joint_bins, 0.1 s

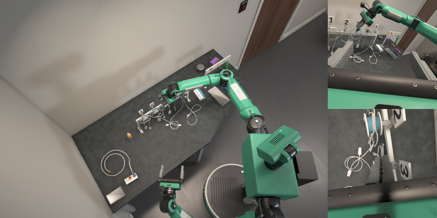R joints 76 70 -77 88 -99 65 -23, 671 -521 1075, 41 6 -91, 61 -76 23, 3. L joints 43 17 -19 103 -76 74 -25, 573 17 1267, -7 -99 -7, -96 5 26, 110. Torso joints 741. Camera 524 325 2578, 8 -47 -88, -100 -6 -6

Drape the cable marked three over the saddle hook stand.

128 131 128 130 129 128 128 11 128 128 128 128 128 128 128 255 128
